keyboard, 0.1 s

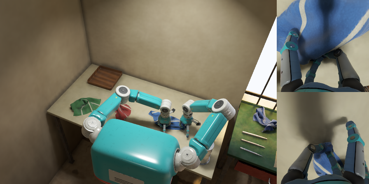R 322 1429 1082, 1 100 0, -100 1 -7, 0, tips 0 -1 122, 75 0 122, 0 11 121, -75 0 122. L 177 1450 1102, 1 100 0, 100 -1 -5, 0, tips 0 7 120, 77 0 121, 0 -4 119, -75 0 122. Base. Camera 1460, 0 71 71, 100 0 0

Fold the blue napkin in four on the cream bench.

R> a1 r5 k1 L> r6
